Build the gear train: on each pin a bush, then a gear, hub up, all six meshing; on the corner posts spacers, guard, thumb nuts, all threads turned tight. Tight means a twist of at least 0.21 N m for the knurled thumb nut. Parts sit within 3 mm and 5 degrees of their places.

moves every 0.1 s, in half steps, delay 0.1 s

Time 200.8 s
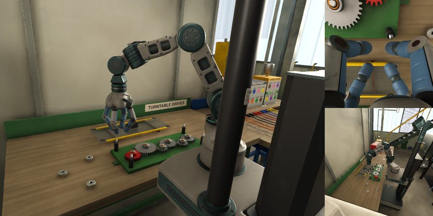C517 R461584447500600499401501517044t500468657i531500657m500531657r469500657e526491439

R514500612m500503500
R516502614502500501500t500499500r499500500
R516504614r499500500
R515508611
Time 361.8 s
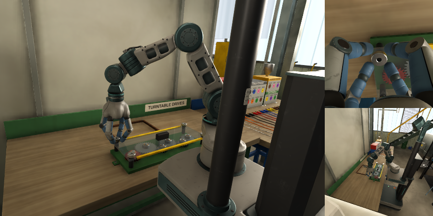C517 R459591435499600500597501475032t500475657i525500657m500526657r475500657e522491435

R502502501500504497500t500504500i496500500m500496500r505500500
R500502500500512497500t500504500i496500500m500496500r500500501
R500500500500548500500t500499500i501500500m500496500r499500500
R502500501500588500500m500498500
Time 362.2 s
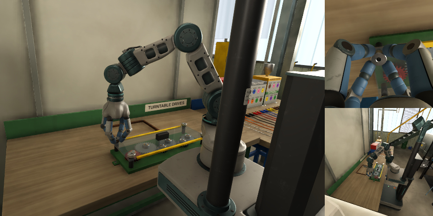C517 R459591435501600500595499468024t500479658i522500658m500522657r477500658e522491435

R503502500500610500500t500505497i491500496m500492496r511500495
R500502500500614500500t500513495i482500492m500485492r519500491
R498500499500616500500t500517493i476500488m500479488r525500488e501508498
R499498502500616500500t500515493i479500489
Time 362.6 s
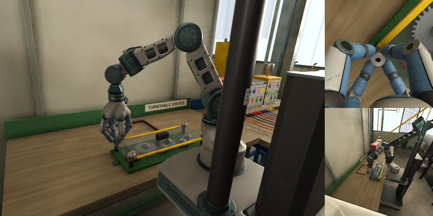C517 R459592435500600500546500411022t500479657i519500657m500520657r479500657e522491435

R500498500500616500500
R499500502500616500500
R499498502500616500500
R499498502500616500500
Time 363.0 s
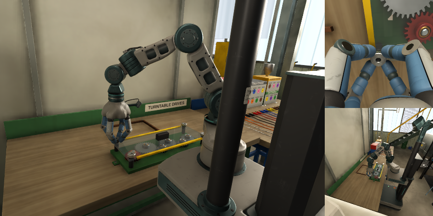C517 R459592435500600500466500406021t500480657i519500657m500520657r479500657e523492435

R500500503500616500500
R500498503500616500500e500506500
R500498503498616499500
R500500503498616499500
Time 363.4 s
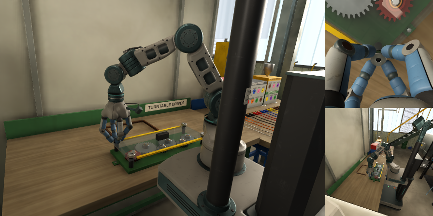C517 R459592435500600500408500461021t500480657i519500657m500520657r479500657e523492435

R502500501500614500500
R502498501501614498500
R503498502500616500500
R503500502500616500500e503508500
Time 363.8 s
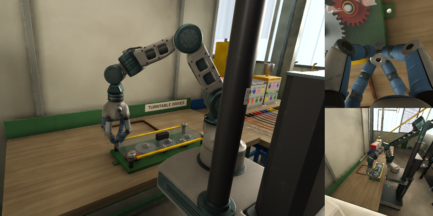C517 R459592435500600500409500541021t500480657i519500657m500520657r479500657e522492435

R503500502500616500500
R503498502498616499500
R503500502498616499500i478499488r522499488
R504500501500616500500
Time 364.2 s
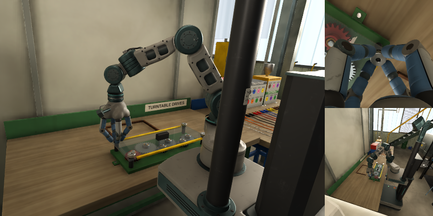C517 R459592435500600500469501595021t500480657i519500657m500520657r479500657e523493435

R503500500500616500500
R503500500500614500500e504506498
R503500500501614498500
R503498500501616498500
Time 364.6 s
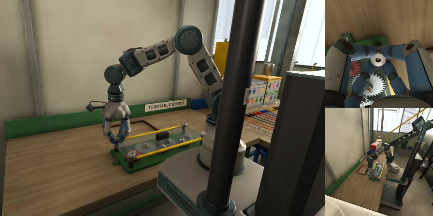C517 R459592435500600500548500588021t500480657i519500657m500520657r479500657e523493435

R503500500500616500500
R503500500500608500500t500510495i484499491m500485492r517499491
R501498498500568500500t500504499i494500498m500495498r506500498
Rt500499500i501500500m500501500r499500500
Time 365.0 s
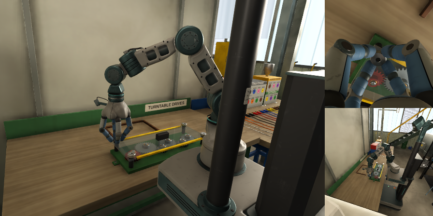C517 R459592436500600500596500529022t500479657i519500657m500520657r479500657e523494435

R501498498500500500500t500497500i503500500m500503500r497500500
R501498498500488500500t500495500i505500500m500505500r495500500
R500498500500452500500t500489500i512500500m500511500r489500500
R500498500500412500500i511500500r491500500
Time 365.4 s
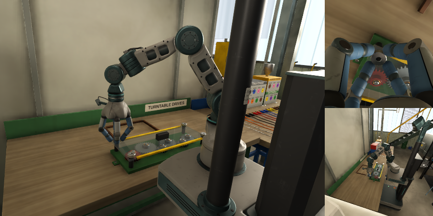C517 R459592435500600500595500531030t500475657i524500657m500524657r475500658e523493435

R500500500500390500500t500494500i508500500e503500500
R500500500500384500500i503500500
R500500500500384500500
R499500502500384500500
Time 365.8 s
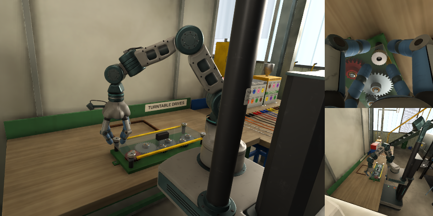C517 R459591435500600500546500589046t500467657i533500657m500533657r467500658e523493435

R500500500500386500500
R502500501500386500500e503502500
R500500500500384500500
R500500500500384500500
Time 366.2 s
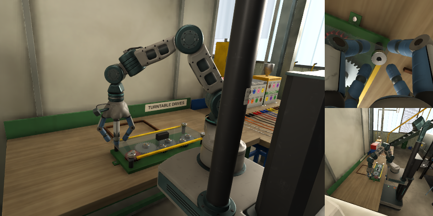C517 R459591435500600500467500594047t500467657i533500657m500533657r467500658e523493435

R500500500498386499500
R500500500498386499500
R500500500500384500500
R500500500500384500500
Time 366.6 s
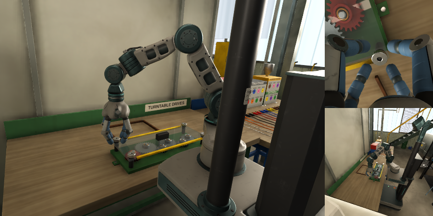C517 R459592435501600499408501539047t500467657i533500657m500533657r467500658e523492435

R500498500500386500500e501506498
R500500500500386500500
R500500500499384502500
R500500500500384500500
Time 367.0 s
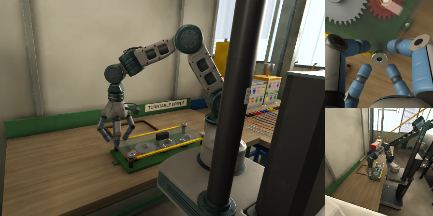C517 R459591435500600500409500459047t500467657i533500657m500533657r467500658e523493435

R500500500500386500500
R501500498500386500500
R500500500500386500500
R500500500500384500500t500504500i495500500m500496500r506500500
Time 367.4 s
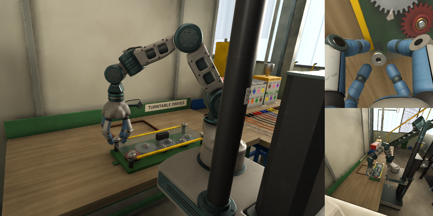C517 R459592435501600500468500405047t500467657i533500657m500533657r467500658e522492435

R500500500499384502500e504502501
R500500500499386502500t500504500i495500500
R500498500500386500500t500501500i499500500m500499500r502500499
R498498499502384501500t500504499i493500498m500493498r508500497
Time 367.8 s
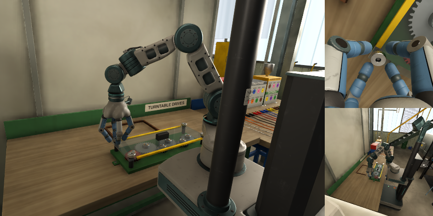C517 R459592435500600499547499412039t500471657i528500657m500529657r473500658e522492436

R500500500502384501500t500502500i499500500m500498500r501500500
R502500501500392500500t500505498i492500497m500493497r508500497
R502500501500432500500t500499501i501500501m500502501r497500501
R500500500500474500500t500499501i502500501m500501501r497500501
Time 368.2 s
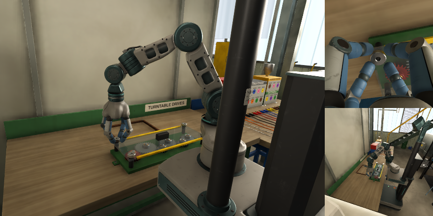C517 R459591435500600500596499471031t500475656i524500656m500525656r477500656e522491435

R500500500500496500500r495500502
R500500500r497500501
hold
R500500500t500505500i495500500m500496500r505500500
R500502500500502500500
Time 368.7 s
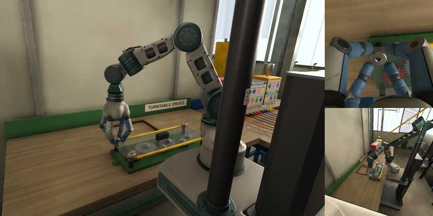C517 R459592435500600500597500475035t500473658i527500657m500527657r473500658e522491435

R497502500500504500500t500506500i495500500m500496500
R498500499500504500500t500506500i495500500m500496500r505500500
R500500500500528500500t500500499i495500500m500496500r505500500
R500500500500570500500t500502499i498500499m500499499r502500499e506506499
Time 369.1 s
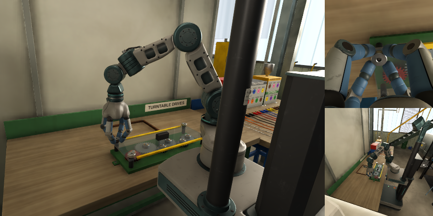C517 R459592435500600500596500472025t500479658i522500658m500523658r478500658e521491435

R500500500500602500500t500507496i490500495m500491495r510500495
R500500500500614500500t500513494i482500490m500483491r518500490
R500500500500616500500t500516492i477500487m500478488r523500487
R500498500500616500500m500479489
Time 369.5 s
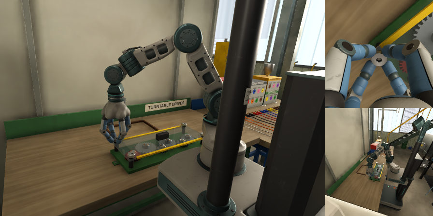C517 R459592435500600500554500416022t500480657i520500657m500521656r480500657e522492435

R500498500500614500500t500514493
R500498500500614500500
R500498500500616500500e506506499
R500498500500616500500
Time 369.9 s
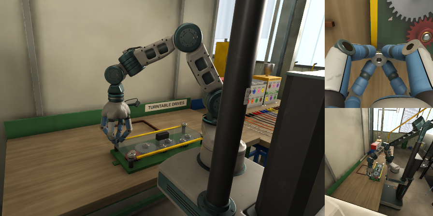C517 R459592435500600500476500403022t500480657i520500657m500521656r480500657e522491435

R500498500500616500500
R498498499500614500500
R498498499500614500500
R500498500500616500500
